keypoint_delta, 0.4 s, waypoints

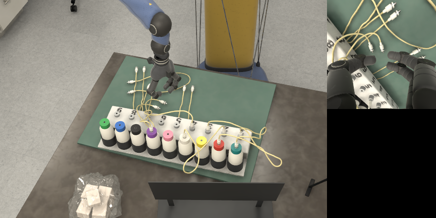R -119 1461 1311, -3 100 -6, 76 6 65, 26, tips 0 -25 158, 15 23 160, -15 24 160. Base. Camera 1548, -6 77 64, 100 8 0

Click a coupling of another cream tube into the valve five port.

R485525512502500504495500498t500500500i500500500m500500500 B500500500
